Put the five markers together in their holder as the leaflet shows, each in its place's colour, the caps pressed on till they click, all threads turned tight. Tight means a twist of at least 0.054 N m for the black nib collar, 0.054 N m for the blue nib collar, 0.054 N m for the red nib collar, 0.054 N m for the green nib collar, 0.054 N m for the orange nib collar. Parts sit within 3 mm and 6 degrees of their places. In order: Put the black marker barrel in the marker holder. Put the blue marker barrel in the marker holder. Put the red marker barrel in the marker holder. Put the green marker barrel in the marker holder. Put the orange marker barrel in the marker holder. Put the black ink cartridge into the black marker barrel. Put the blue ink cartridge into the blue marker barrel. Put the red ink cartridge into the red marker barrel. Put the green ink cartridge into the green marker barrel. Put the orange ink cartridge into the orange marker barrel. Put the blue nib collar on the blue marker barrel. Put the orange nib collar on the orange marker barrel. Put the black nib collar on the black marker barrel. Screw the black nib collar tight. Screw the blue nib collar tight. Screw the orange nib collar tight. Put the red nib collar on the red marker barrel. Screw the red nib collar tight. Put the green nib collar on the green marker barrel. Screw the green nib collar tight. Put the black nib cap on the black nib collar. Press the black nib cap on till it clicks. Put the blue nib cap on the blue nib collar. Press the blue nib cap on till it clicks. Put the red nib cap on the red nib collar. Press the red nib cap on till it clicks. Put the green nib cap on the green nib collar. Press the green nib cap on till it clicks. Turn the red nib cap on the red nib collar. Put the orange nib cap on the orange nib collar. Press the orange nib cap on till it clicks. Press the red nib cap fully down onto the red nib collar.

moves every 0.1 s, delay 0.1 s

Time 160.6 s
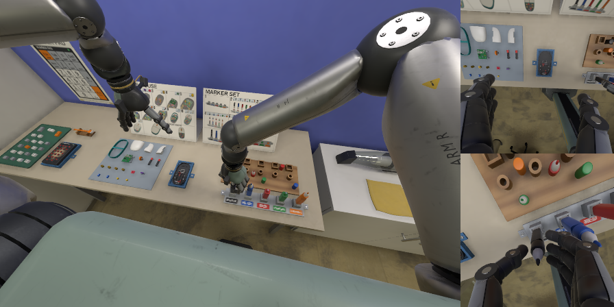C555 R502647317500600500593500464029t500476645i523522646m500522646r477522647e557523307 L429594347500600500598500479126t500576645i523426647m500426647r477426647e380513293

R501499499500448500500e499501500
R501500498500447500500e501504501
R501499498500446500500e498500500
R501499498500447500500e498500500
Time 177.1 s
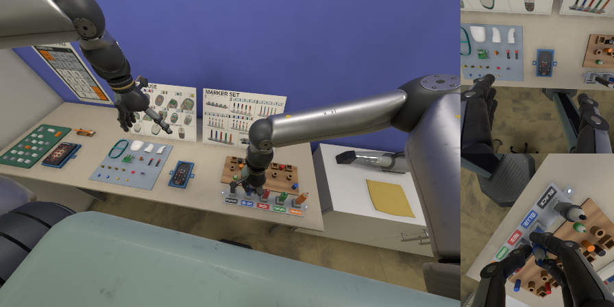C555 R520647314500600501443500582022t500483645i523498643m500522647r477502644e586542307 L429595347500600500598500479126t500576645i523426647m500426647r477426647e379513293

Rt500492500i500515502m500507499r500516501
Rt500494500i500516502m500504500r500516502
Rt500498500i500515502m500501500
Rm500498500r500506501
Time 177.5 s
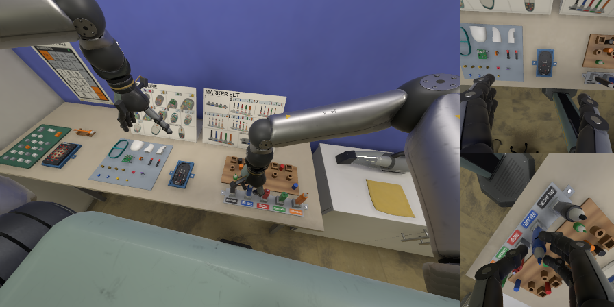C555 R520647314501600500443500582035t500476645i523513645m500528647r477518646e586542307 L429595347500600500598500479126t500576645i523426647m500426647r477426647e380513293

R501500499500497500500i500506501m500497500
R501500499499478500500m500497500
R501499499499458500500m500497500
R500499499500448500500i500501500m500497500
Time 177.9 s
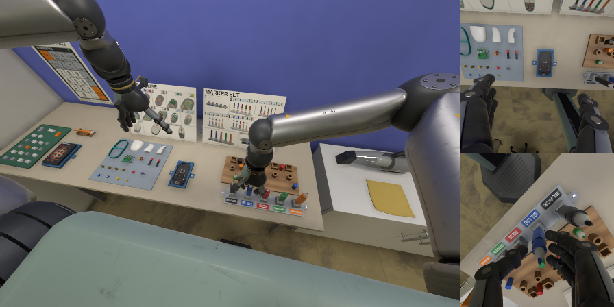C555 R520647314501600500420501560032t500476645i523521646m500525647r477521646e585541307 L429595347500600500598500479126t500576645i523426647m500426647r477426647e379513293

R500499499500447500500m500497500e495487500
R501499500500447500500
R501499500499447500500
R500499499499446500500e493487500
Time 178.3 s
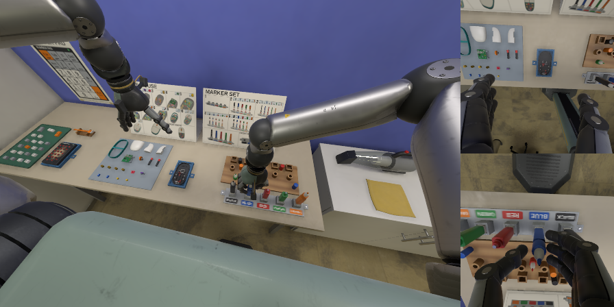C555 R520646314500600500400500495029t500476645i523522646m500522647r477522646e584536307 L429594347500600500598500479126t500576645i523426647m500426647r477426647e380513293

R500499500500446500500
R500499499500447500500
R500499499499447500500e492487499
R500499499499447500500
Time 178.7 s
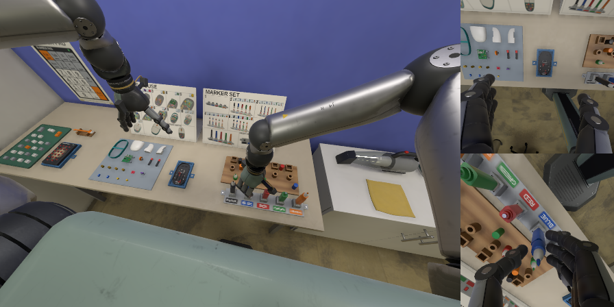C555 R520646314500600500435500424029t500476645i523522646m500522647r477522646e581531307 L429595347500600500598500479126t500576645i523426647m500426647r477426647e380513293

R501499499500447500500
R500499499500446500500e490487499
R500499499500446500500
R500499499500446500500e488486498
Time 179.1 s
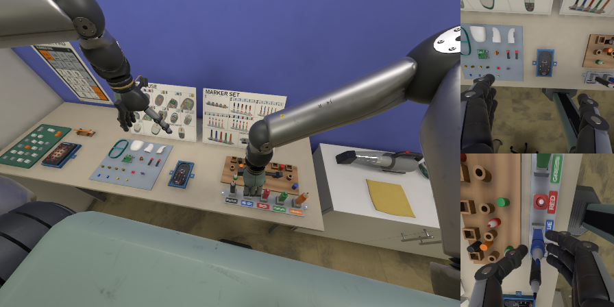C555 R520646315500600500519500402029t500476645i523522646m500522647r477522646e575524306 L429594347500600500598500479126t500576645i523426647m500426647r477426647e380513293

R500500498500447500500
R501499498500447500500
R501499498500446500500e488488497
R501499499500446500500e492493498
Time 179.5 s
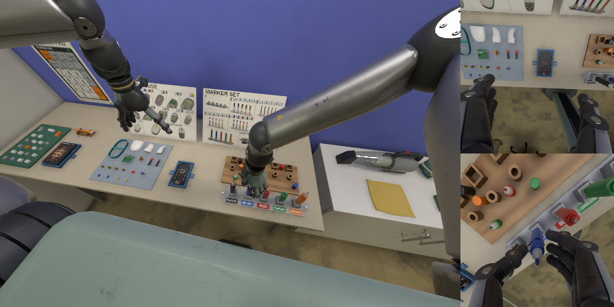C555 R520646314500600500578500437029t500476645i523522646m500522647r477522646e572520305 L429594347500600500598500479126t500576645i523426647m500426647r477426647e380513293

R501499499500447500500e497500500
R501499499499447500500
R501500499500446500500e499500500
R501500499500446500500
